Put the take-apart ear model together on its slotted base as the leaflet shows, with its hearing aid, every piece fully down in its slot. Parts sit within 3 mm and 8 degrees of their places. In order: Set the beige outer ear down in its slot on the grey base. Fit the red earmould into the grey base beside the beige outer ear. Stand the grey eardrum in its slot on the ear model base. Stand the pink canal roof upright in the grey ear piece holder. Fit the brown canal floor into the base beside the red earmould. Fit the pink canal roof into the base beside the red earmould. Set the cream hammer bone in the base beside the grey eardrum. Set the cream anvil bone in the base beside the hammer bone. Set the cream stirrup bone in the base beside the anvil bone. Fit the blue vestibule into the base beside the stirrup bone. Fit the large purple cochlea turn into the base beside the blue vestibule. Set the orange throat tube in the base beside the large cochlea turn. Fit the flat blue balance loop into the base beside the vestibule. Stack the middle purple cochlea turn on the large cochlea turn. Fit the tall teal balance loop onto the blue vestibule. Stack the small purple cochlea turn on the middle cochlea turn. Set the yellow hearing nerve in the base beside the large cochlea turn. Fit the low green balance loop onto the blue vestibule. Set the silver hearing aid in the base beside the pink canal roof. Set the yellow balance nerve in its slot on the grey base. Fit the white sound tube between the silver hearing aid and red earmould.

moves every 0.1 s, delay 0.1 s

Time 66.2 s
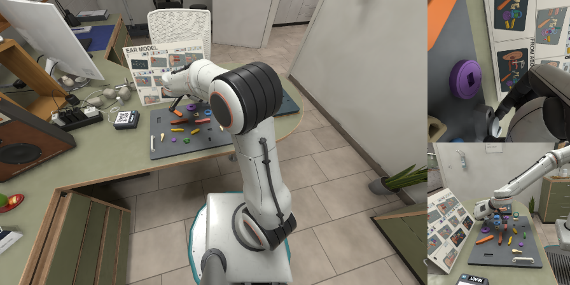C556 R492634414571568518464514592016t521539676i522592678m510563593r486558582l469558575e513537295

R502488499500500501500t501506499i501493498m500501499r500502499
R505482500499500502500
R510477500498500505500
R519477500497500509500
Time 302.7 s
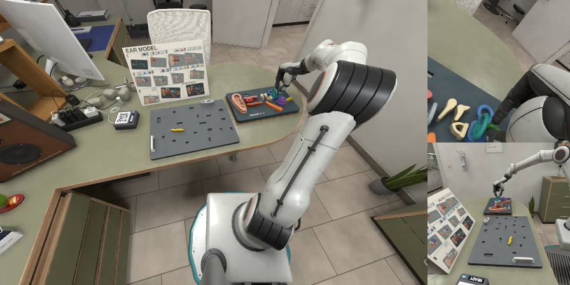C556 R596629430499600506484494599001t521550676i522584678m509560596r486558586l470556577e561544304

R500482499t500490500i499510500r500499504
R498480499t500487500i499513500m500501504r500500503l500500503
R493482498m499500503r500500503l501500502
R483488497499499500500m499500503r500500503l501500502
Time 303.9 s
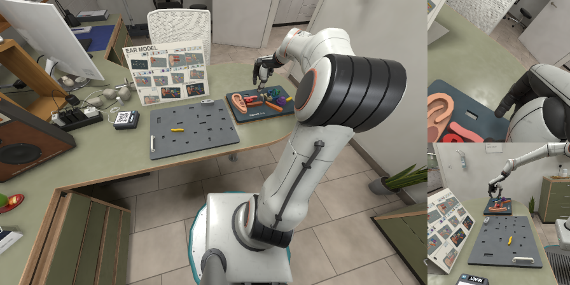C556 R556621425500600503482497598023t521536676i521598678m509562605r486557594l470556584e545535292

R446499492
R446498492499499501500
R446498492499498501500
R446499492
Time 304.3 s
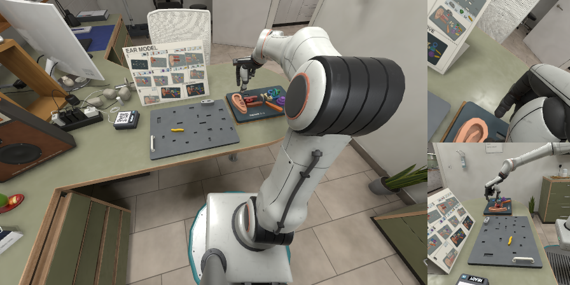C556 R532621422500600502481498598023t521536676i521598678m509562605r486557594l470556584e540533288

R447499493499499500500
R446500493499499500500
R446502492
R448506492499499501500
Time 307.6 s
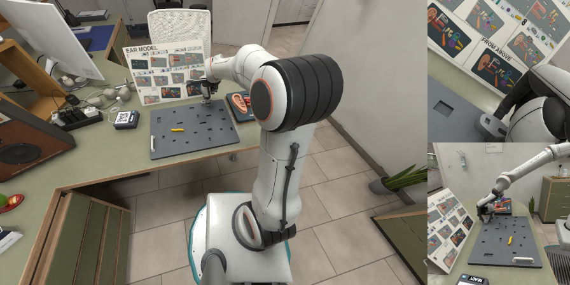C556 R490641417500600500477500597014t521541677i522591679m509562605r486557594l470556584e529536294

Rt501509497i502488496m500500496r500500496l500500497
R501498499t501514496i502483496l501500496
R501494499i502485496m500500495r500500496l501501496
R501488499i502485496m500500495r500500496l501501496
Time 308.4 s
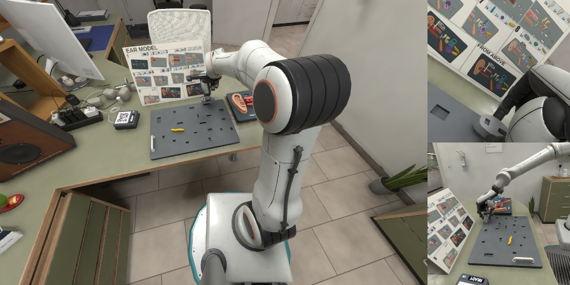C556 R492632418500600500477500597013t521542676i522589678m509563596r486558585l470557577e531535291

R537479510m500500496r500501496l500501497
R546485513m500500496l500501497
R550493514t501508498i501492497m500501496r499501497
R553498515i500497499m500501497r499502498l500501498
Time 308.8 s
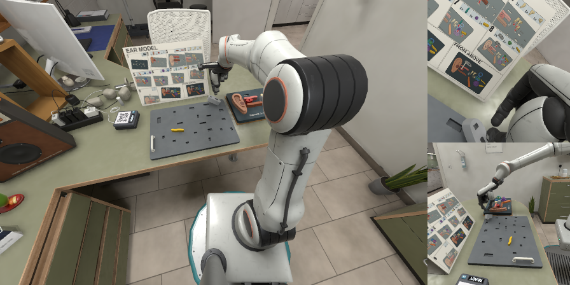C556 R508625423499600500477500597000t522555673i524575674m509563591r486559581l469559573e535535292

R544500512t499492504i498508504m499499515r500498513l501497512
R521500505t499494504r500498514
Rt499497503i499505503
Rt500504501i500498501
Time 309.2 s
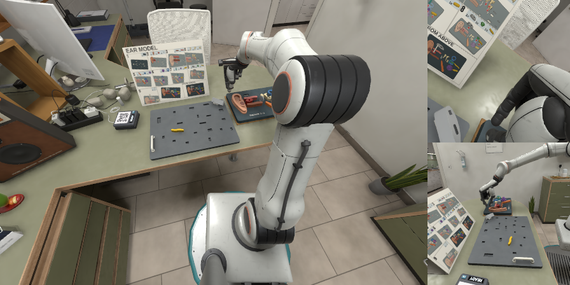C556 R522625427499600499477500597002t521549676i523582678m509562604r486557592l470555584e538536295

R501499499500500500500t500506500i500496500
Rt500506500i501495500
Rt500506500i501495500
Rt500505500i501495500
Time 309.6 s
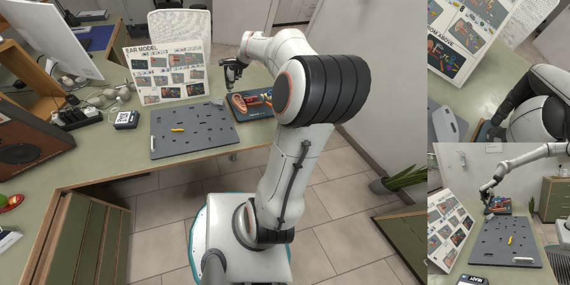C556 R523625427499600499477500597000t521555677i523578678m508562605r486557594l470556585e538536295

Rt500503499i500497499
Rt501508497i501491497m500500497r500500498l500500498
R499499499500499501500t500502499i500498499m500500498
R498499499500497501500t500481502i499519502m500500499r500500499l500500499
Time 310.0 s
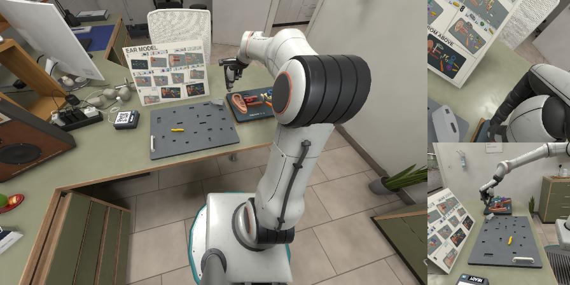C556 R523625427499600499477500597000t521558676i523575678m508562604r486557593l470556584e538536295

R497499497499494502500t500462501i498537501m500500502r500500501l500500501
R495500496498490504500t500459500i497542500r500500502
R493499496497486505500t500471498i499527498
R492499495496484506500i500513499
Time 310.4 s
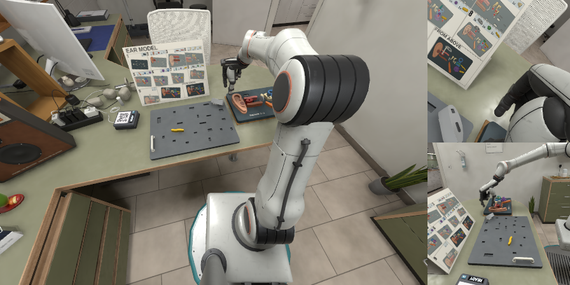C556 R520625425495600496462502593052t521517677i521617679m509562605r486557594l469556584e539537298

R491499495496483507500
R491499495495483507500i500502500
R490499495495483506500
R490499495494482506500
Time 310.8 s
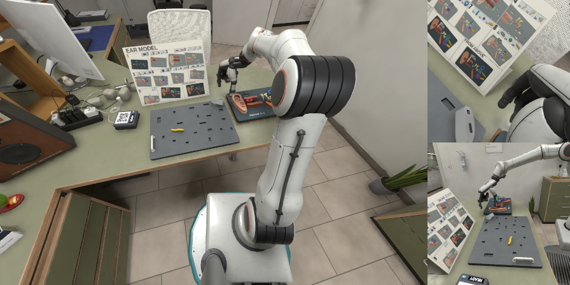C556 R515625423488599488440503580059t521511676i521621678m509562605r486557594l469556584e541541305

R490500495494482505500
R490500496493483505500
R489500496493483505500
R490502496493484504500
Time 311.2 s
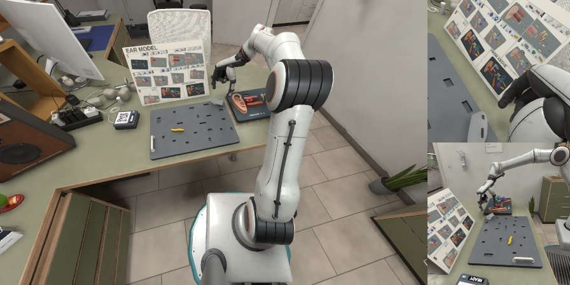C556 R510625421487596476421504561059t521511676i521621678m509562605r486557594l469556584e542550317

R491507496494486503500
R493512496495489502500
R495514497496493501500
R498512498497496501500
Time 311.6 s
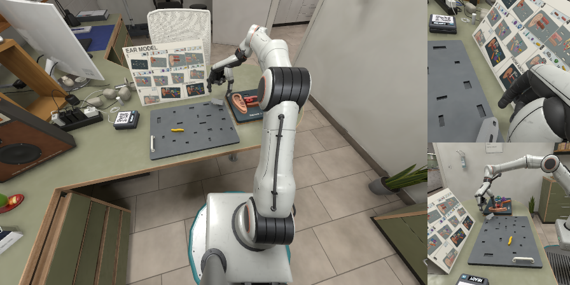C556 R507629419489594468412505547059t521512676i521621678m509562605r486557594l469556584e541558325

R499507499
hold
hold
R501500499
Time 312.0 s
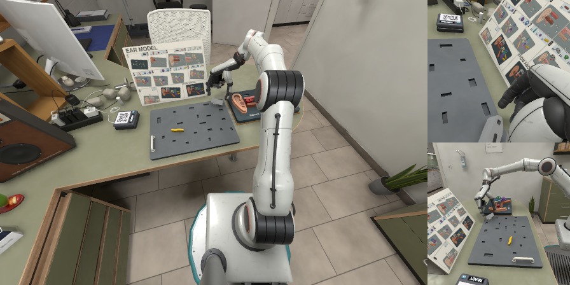C556 R507631419489593466411506545059t521512676i521621678m509562605r486557594l469556584e541559327

R501503499
R501506499
R501511499500500501500
R501515499
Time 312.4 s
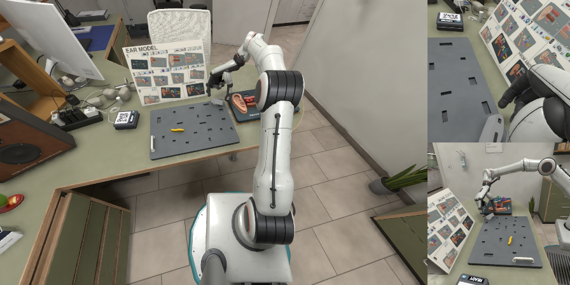C556 R507634419488593466411505545059t521512676i521621678m509562605r486557594l469556584e541560327

R501514500500500501500
R501510499t500504501i500498500
R501506499t500507501i500496500
Rt500506500i500496500
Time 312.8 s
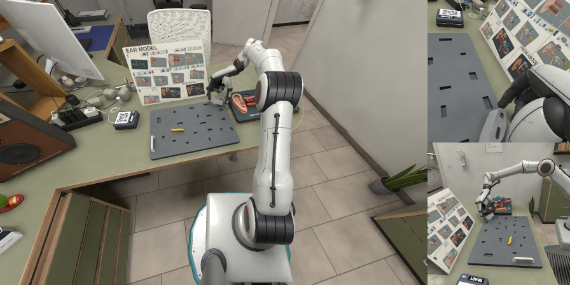C556 R507640419487593466411504545054t522515677i521619678m509562605r486557594l469556584e542561328

Ri500496500
R500499499t500503500i500495500
Rt500503500
Rt500499500i500499500
Rt500505500i500496500m500500499r500500499l501500499
Rt500510499i501491499m500500495r500500496l501501496
Rt500513499i501488499
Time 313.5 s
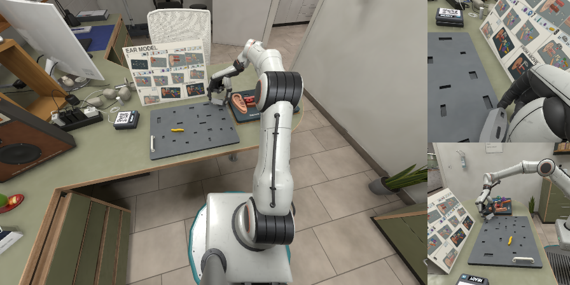C556 R507640419488593466411504545047t521519677i521614678m509562602r486557591l470556582e542561328

R500495499m500500495r500500496l501501496
R501489500t501514499i501487499m501500496r500500496l501501497
R504481501502499500500m501500496r500500496l501501497
R509477502503497499500m500500496r500501496l500501497
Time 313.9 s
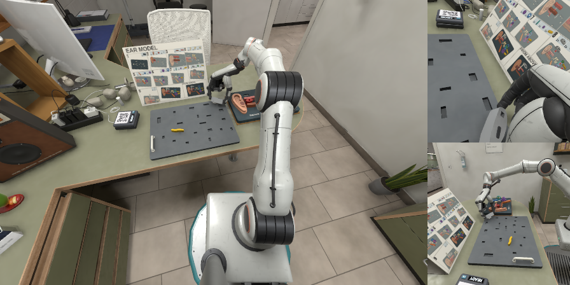C556 R508634419488594468410504544047t521520677i521614678m509562597r486557587l470557578e542560327

R517476503506494498500m500500496r500501496l500500497
R524480505509492497500m500500496r500501496l500501497
R531485508511489497500m500500496r500501496l500501497
R534492508512487497500m500501496l500501497
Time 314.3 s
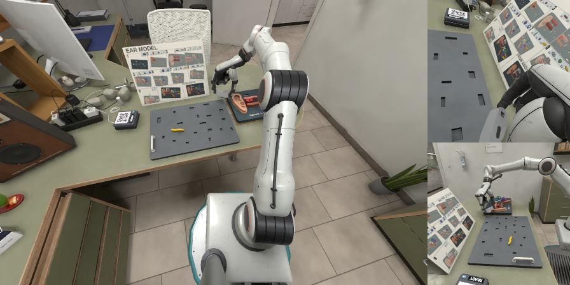C556 R519627423496598481405502531047t521520677i521614678m509562592r486558582l470559574e544559326

R536497509513487497500r499502498l500501498
R537498508513487498500
R537499508513487498500
R537500508513487499500m500501499r500502499
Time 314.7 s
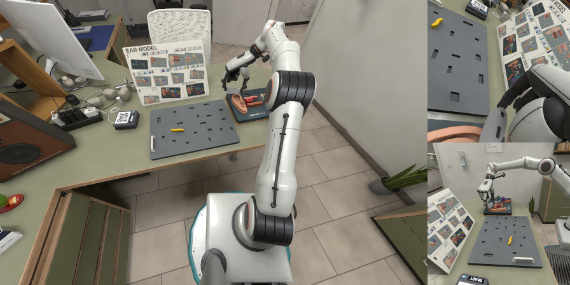C556 R536627428501600501401500512047t522520677i521614678m509563590r486560580l469560573e550560326

R537499508513488500500
R537500508513488500500
R534502508512489500500
R529506507510490501500
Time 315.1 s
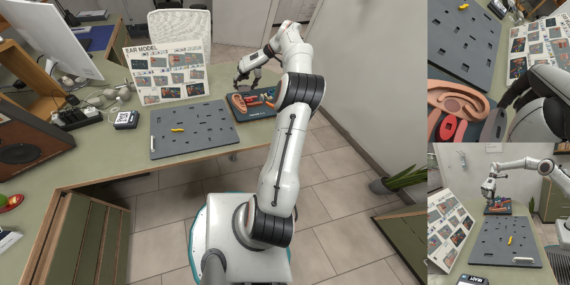C556 R549627432498598518400499497048t522520677i521614678m509564589r486561580l469560572e556562327

R520511504507493501500
R512515502504496500500
R505514501
R501511500
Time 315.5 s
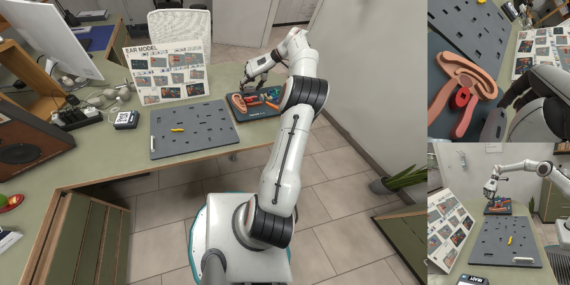C556 R555633434496597525401498489048t522520677i521614678m509564589r486561580l469560572e559565328

R500504499
hold
hold
hold
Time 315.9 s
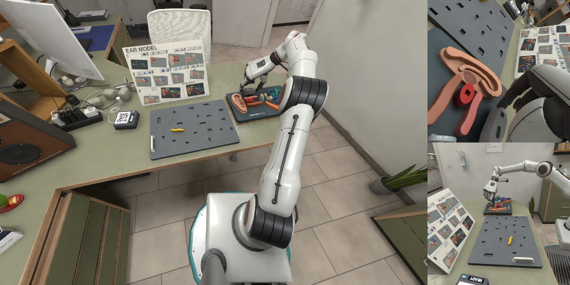C556 R555635434496597525401499489048t522520677i521614678m509564589r486561580l469560572e559565328

hold
hold
R499499499
R498499499
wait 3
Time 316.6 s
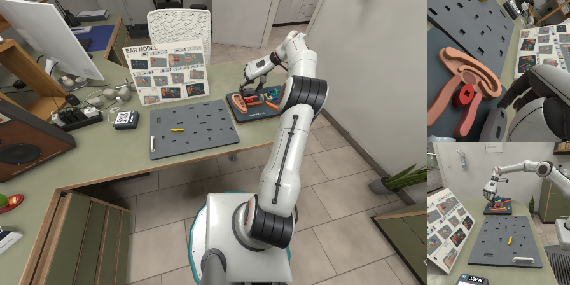C556 R555635434496597525401499489048t522520677i521614678m509564589r486561580l469560572e559564328

R500500499501499501500
R499502498
R499504498
R499504498
R500504499501499500500
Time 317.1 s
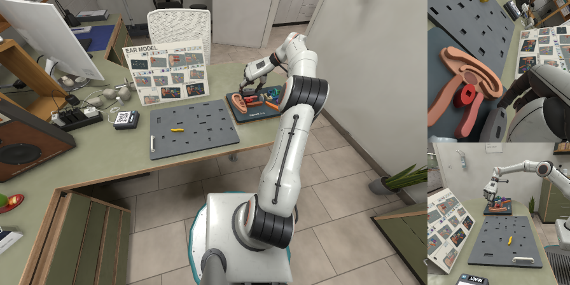C556 R554636434495597525401498489048t522520677i521614678m509564589r486561580l469560572e559564328

R500503499
R500504499500500500500
R500504499
R500503499
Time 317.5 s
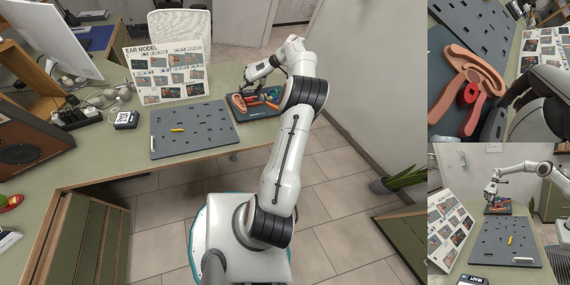C556 R554638434495596526401498488048t522520677i521614678m509564589r486561580l469560572e559564328

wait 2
R500500499t500507500i500493500
Rt501500500i501500500
R500499499t500499500i500501500
Rt500498500i500502500
Rt500498500i500502500
Rt500497500i500502500
Rt500496500i500503500
Ri500502500m500498507r500497504l501497504
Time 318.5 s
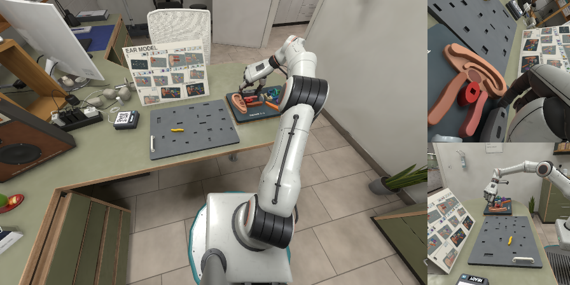C556 R554638434495596526401498488053t521516677i521618678m509564589r486561580l469560572e559564328

R500497499m500497510r500495506l500498504
R500492499m500498512r500498509l501497508
R500487500t500506500i500495500m500500511r500499510l501498509
R500482500t500511500i500489500r500500508
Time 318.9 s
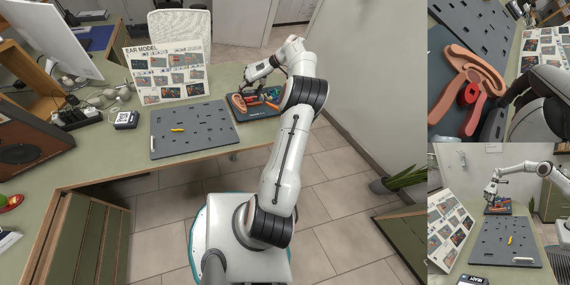C556 R554636434495596526401498488054t521515677i521618678m509561602r486557590l470556581e559564328

R497482497500501500500t500511500i500488500
R493485494499503500500t500510500i500488500
R484490489499506500500t500510500i500488500
R474495483498510500500t500510500i500494500
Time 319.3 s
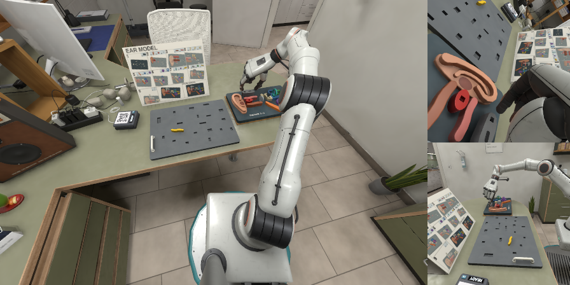C556 R553630433496597525400498491035t521527677i521604678m509562606r486557594l470555584e557559324

R465497476498514500500t500504500i500495500
R459498472498517500500i500499500
R455498469497519501500t500503499i500494499m500500499r500500499l500500499
R455499469497519501500t500503500i500498500r499500500l500501500
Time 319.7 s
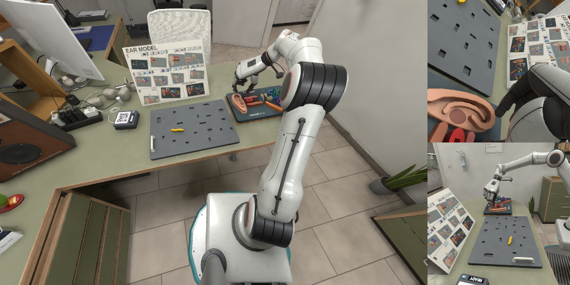C556 R537629422501598522401498514026t521533677i522599678m509562606r486557594l470555584e547543307

R455499469497519501500t500504499i500496499r500500499
R456498469498518502500t500501500i500501500m499500501r500500501l500500501
R456498469498518502500
R456498469498518502500t500499500
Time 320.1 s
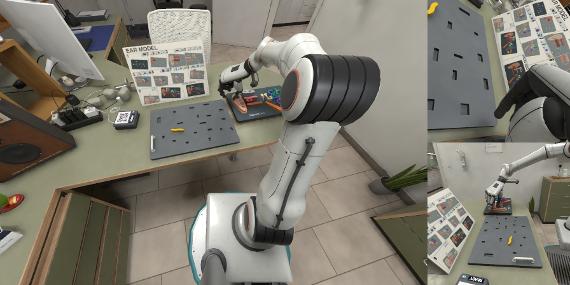C556 R518629410505599516409498542021t521537676i522596678m509562605r486557594l470556585e540534289

R456499470498518502500
R456498470498518503500
R458498471498518503500
R462498474498516503500
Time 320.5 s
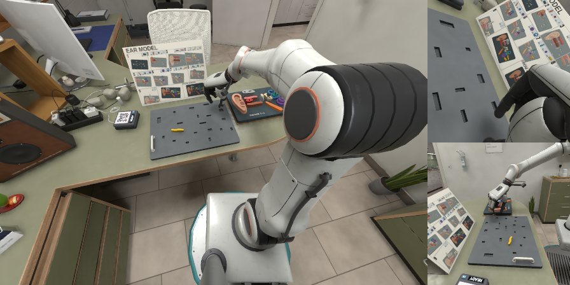C556 R497629395506599510427498568022t521536676i522597678m508562606r486557594l469555585e536530274

R464499475499515503500
R468499477499514503500
R471498479499513502500
R471499480498512502500
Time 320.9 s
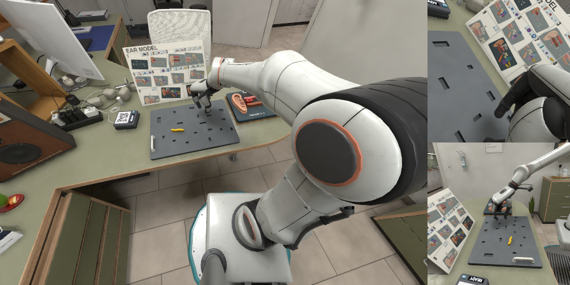C556 R482629386505600507443497582022t521536676i522597678m508562606r486557594l469555585e537529266

R471499480498512503500
R472499480499512503500
R472499480499512502500
R471501480499512502500
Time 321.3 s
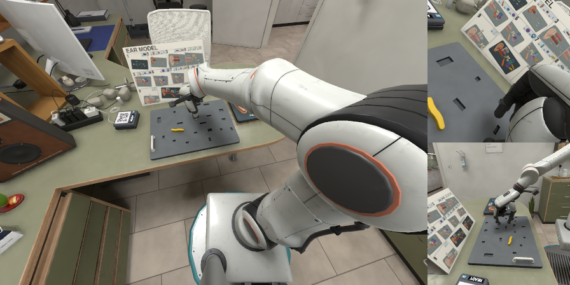C556 R471629378503600504457497590022t521536676i522597678m508562606r486557594l469555585e537529263

R470504480499513503500
R471507480499513503500
R475512482500511502500
R481515486500509502500
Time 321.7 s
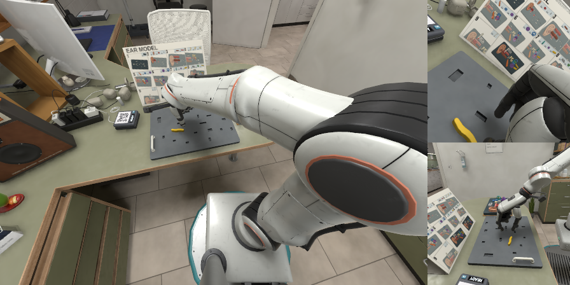C556 R457627366500600504477497597022t521536676i522597678m508562606r486557594l469555585e534524262

R489514492
R496509496499502501500
hold
hold
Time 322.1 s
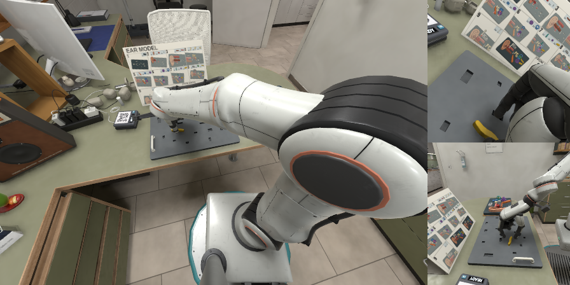C556 R454632364499600503482497598022t521536676i522597678m508562606r486557594l469555585e532525264

R501499500
hold
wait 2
R502500500
R503500500
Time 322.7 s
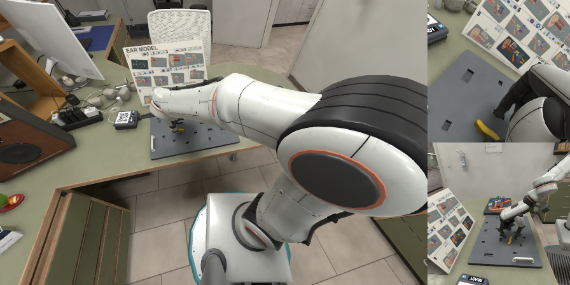C556 R454632364499600503482497598022t521536676i522597678m508562606r486557594l469555585e532525264

hold
hold
hold
Rt500504500i499497500
Rt500510500i500491500
